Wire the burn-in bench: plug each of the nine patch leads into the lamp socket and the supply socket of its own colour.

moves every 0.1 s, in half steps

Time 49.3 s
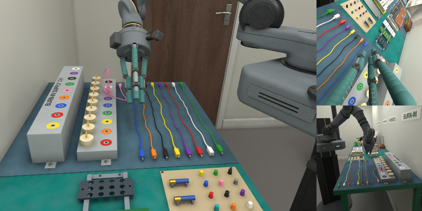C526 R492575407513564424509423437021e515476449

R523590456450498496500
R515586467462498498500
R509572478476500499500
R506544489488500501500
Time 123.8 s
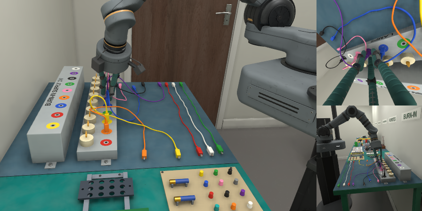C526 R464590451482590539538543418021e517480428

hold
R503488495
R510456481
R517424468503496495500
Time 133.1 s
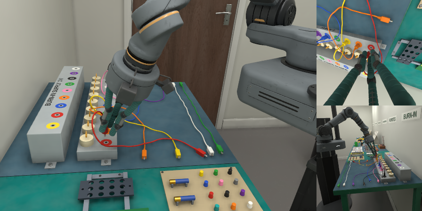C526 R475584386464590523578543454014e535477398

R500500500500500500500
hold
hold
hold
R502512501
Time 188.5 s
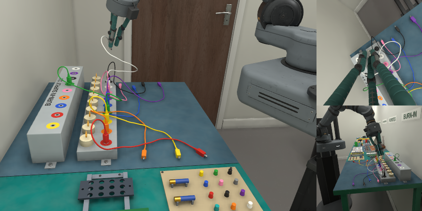C526 R458556493472590533595520525014e535470454

R392516486459546530500
R390522485460544529500
R397534486462540525500
R407544487466534521500
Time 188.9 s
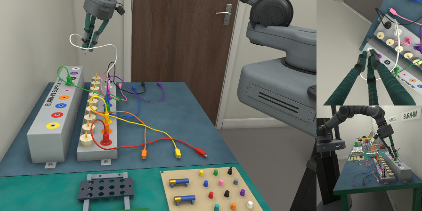C526 R438560490464592518592538491014e520483458

R436552493478524516500
R464552499489512508500
R488532501495506504500
R499512502
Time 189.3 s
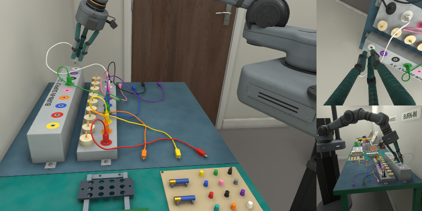C526 R428570489459591512587542475014e513494459

hold
R503502499
hold
hold
hold
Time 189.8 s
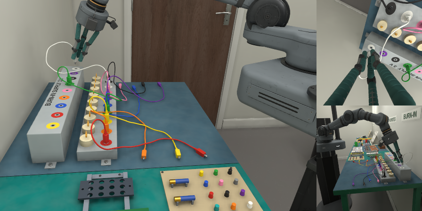C526 R429570489459591512587542475014e513494459

R502512501
R503524499501500498500
R501528498
R498522499
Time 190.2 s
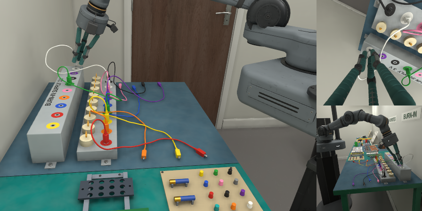C526 R429574489460591513587542475014e513495459

R500520500
R500522500
R500528500
R500530500
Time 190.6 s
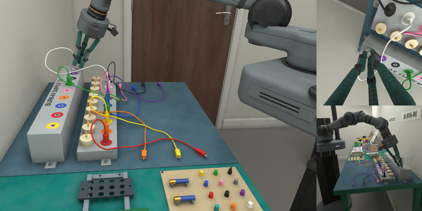C526 R429577489459590513587543475014e513497460

R500524500
R500524500
hold
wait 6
R500512500
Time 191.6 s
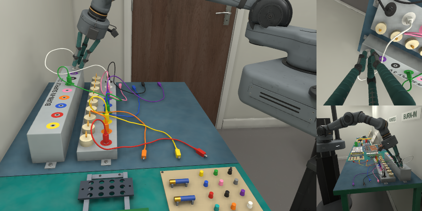C526 R429577489459590513587543476014e513497460

R500502500
R500500500
hold
hold
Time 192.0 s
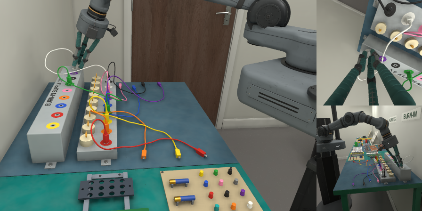C526 R429577489460591513587542475014e512497459

hold
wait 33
R500500500500500500510
R500500500500500500508
hold
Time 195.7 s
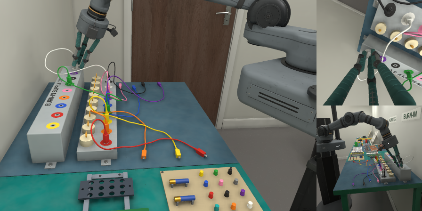C526 R429577489460591513587542475020e512497459

R500500500
R504492497
R519460494
R535426489498500499500
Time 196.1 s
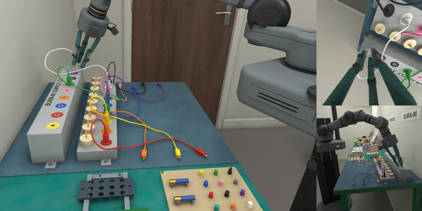C526 R430574488460591513587542475022e514493459

R550404483494502494500
R561406471487504486500
R575432447481506481500
R588460427476508476500e539452487
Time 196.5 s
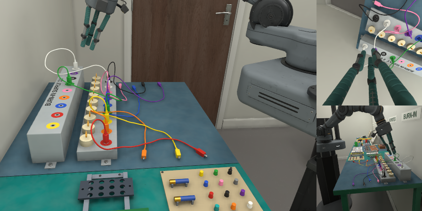C526 R443555482467594507589534470022e523478458

R597478415474508473500
R599484414471510469500
R597490411469512465500
R597494406468512463500
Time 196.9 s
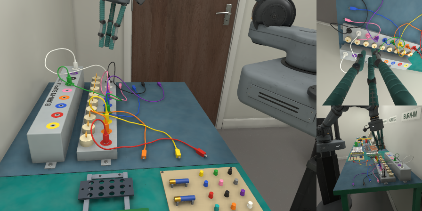C526 R463551464486598489591508458022e530470455

R597496406468512463500
R599498407467512460500
R598502409469512456500
R596506408470512455500
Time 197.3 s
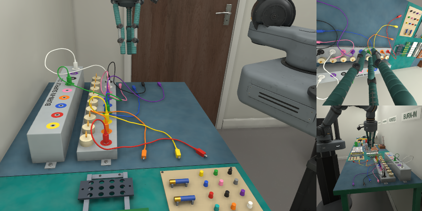C526 R481551447507595470585479452022e531467453

R594514407471512456500
R595520410471512456500
R593530413473510456500
R587542417475508457500
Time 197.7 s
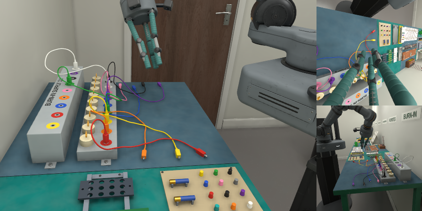C526 R504555426534579449567441454022e529469451

R580558420479508459500
R573570426480508460500
R565584437481506463500
R553594447483504468500
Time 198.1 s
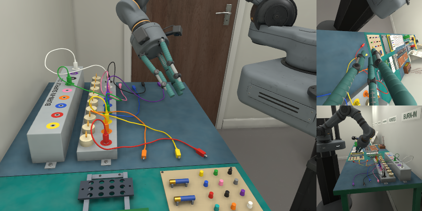C526 R520570410551558436544419462022e520482450

R539598460487504473500e452610497
R527594471491504479500
R518580483494502486500
R510562489497502492500
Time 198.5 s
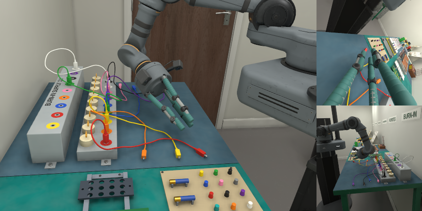C526 R526589403559542431528409469022e510505449

R503534495
hold
hold
hold
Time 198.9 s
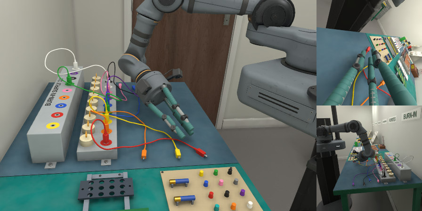C526 R527593402559542430527409468022e509510449

hold
R502500496
R517504477
R531508458503498499500
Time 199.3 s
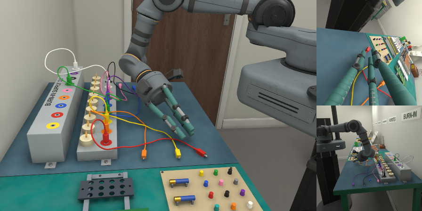C526 R528594401558542430527409468022e509509448

R535512455
R528518465
R517522480
R510522489
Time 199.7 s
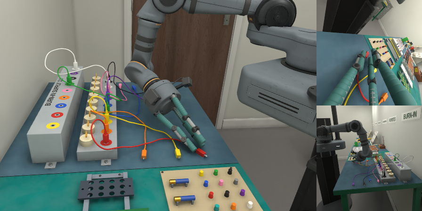C526 R534597393559542431527409468022e509510442

R505514496
hold
hold
R500506500500500500478
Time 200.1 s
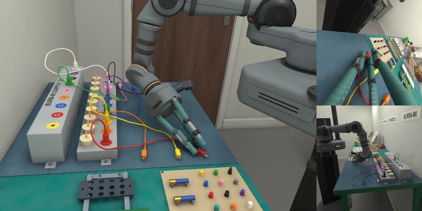C526 R535599392559542431527409468022e508511442

hold
hold
hold
hold
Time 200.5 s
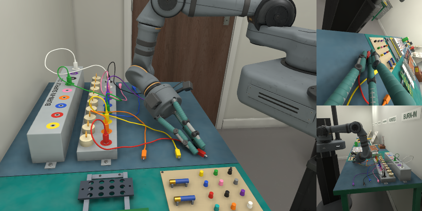C526 R534599392559542431527409468014e508512442

hold
hold
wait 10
R492462507506494501500
R479422514512490499500
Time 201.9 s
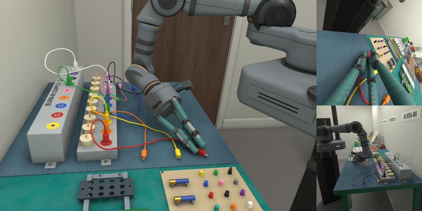C526 R534596393560543432527410467014e509509441

R465394515519484499500
R456388515521482500500
R438390515526480502500
R425400513527480505500
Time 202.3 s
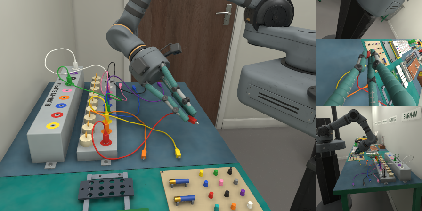C526 R524574396566554448534417456014e512487435

R410414507529480513500
R399428503530480520500
R389442500532480528500
R384460497533482536500
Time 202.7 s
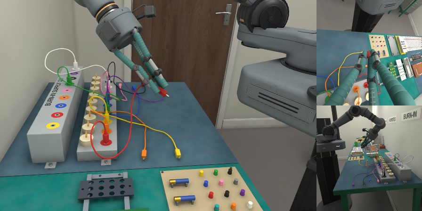C526 R506559398564570468549431446014e510479423

R387476495529484543500
R393488493528486546500
R401496495526488550500
R404502494525490552500
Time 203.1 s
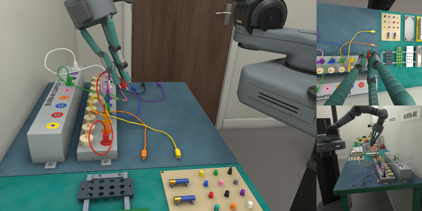C526 R480555397537593495574467441014e510476412

R408504494522490552500e528490476
R410508495521490554500
R409516497519490553500
R410522495519490553500
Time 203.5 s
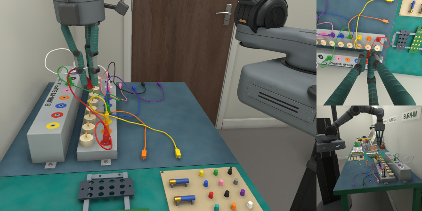C526 R461557396500599512583506445014e515475407

R412532495518492552500
R421542495515492549500
R443550497510494537500
R465552497506496523500
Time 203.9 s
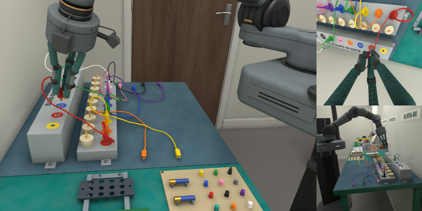C526 R445565395468592522579539452014e519480404

R484536501
hold
R499500502
hold
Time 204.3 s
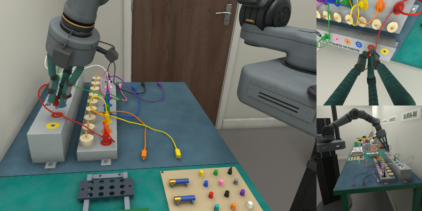C526 R443570395464590522578543454014e519483404

hold
hold
hold
R501512498
R501524498502500501500
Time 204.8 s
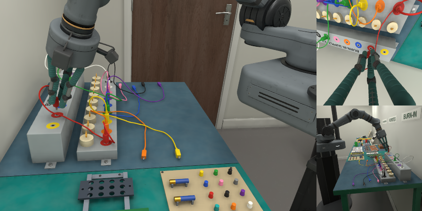C526 R443571394464590522578543453014e519483404

R499526497
R498520499
R500520500
R500522500
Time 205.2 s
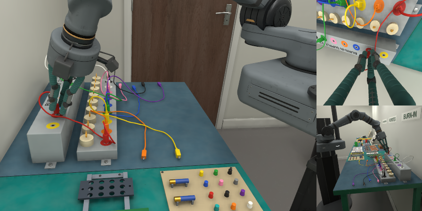C526 R443575394463590523577544454014e518486403

R500526500
R500530500
hold
hold
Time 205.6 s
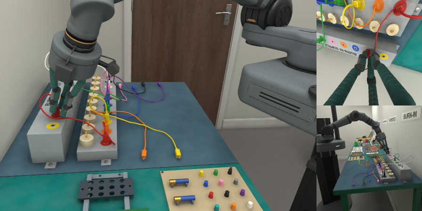C526 R443577394462589523577545454014e518487402

hold
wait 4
R500510500
R500500500
R500498500
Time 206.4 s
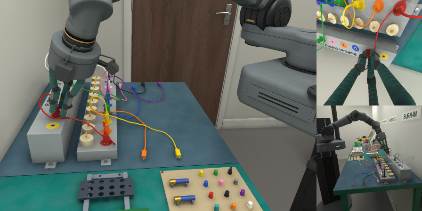C526 R443577394463590523577543454014e518486403

hold
hold
hold
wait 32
R500498500500500500510
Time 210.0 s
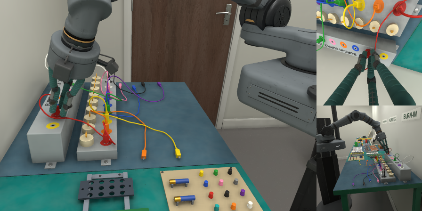C526 R443577394464590523578543454014e518486403

R500498500500500500508
hold
hold
R503500499
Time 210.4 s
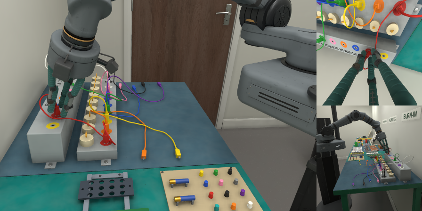C526 R443576394463590523577543454022e518486403

R513474493
R526436484500498500500
R543410487506490497500
R558404497517482493500e551442502
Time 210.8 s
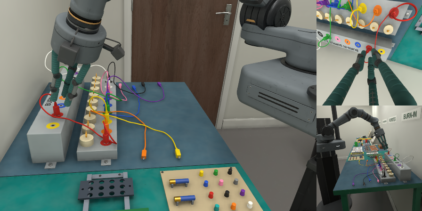C526 R448565392463590523579543457022e523478403

R566424530526472489500e557446516
R572454574533464485500
R574476604539458482500
R574488613542454479500
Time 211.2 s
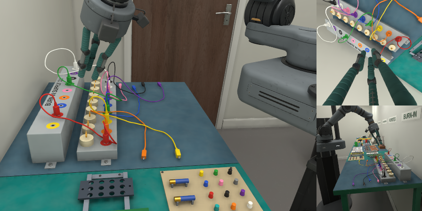C526 R463553405464587534590542488022e536467409

R573494611544452476500
R572496612547452471500
R567496612546452468500
R564498611547452466500
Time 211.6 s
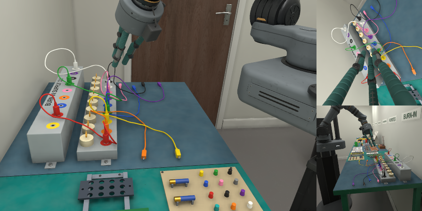C526 R476551425464581546593525528022e547460418

R565502609548454464500
R562502605547454462500
R560506604547456457500
R560512604547458457500
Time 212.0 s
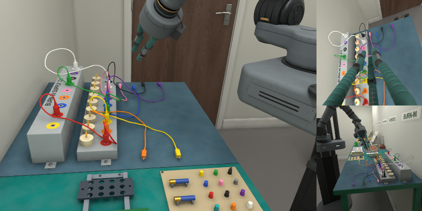C526 R491552450466571562575480563022e552457423

R558522605546460456500e502516517
R558530605545462454500
R556542604545466454500
R552554600543468453500
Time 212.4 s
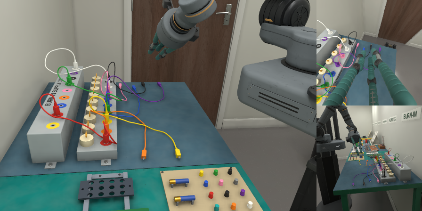C526 R502557470468561573546443568022e550461427

R543572590540472453500
R537588580537474456500
R526600566533478459500
R517604550529482463500
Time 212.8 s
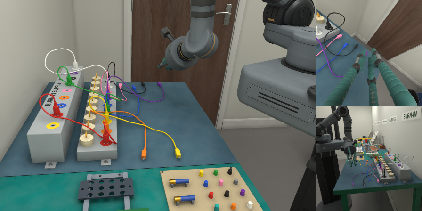C526 R512576490471547583504414551022e534482428

R506594531521488473500
R501578516512492481500
R498548508505496491500
Re504520505
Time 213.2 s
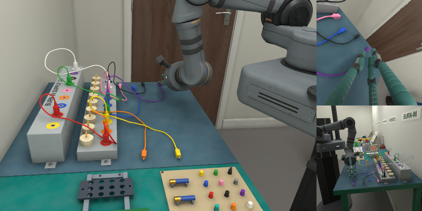C526 R512593495472542586487409540022e525503429

R502502501
hold
R500500500
R492504519500500500500
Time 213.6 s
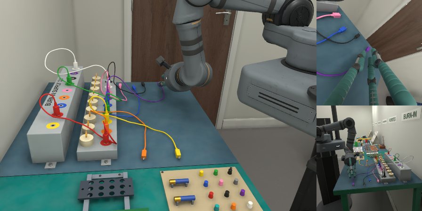C526 R512593495472543586488410541022e525503429

R486508544501500498500
R485512553
R486518544500500500500
R491522529
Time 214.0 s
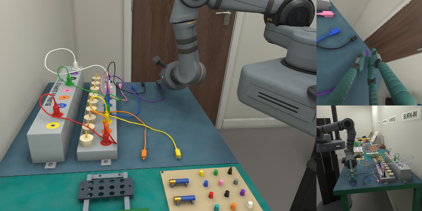C526 R509595504473543586487410541022e525505440

R495524518
R496518507
R499508502
hold
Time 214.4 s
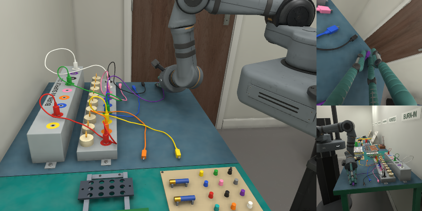C526 R509599507472542586487409540022e524509442

hold
R498504499500500500478
hold
hold
